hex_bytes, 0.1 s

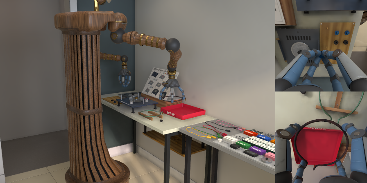R 307 634 2534, 3 100 0, 9 0 100, 182, tips 0 -101 180, 101 -1 180, 0 101 179, -101 -1 179. L -138 625 3066, 0 100 0, -23 0 -97, 10, tips 0 15 179, 14 0 180, 0 -15 179, -16 0 179. Base. Camera 789, 0 22 98, 100 0 0

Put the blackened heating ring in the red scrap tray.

6EC87B8478027F883524B800800800800800800800800800800800800800800800800800800FFF800800800800800800800800800800800800800800800
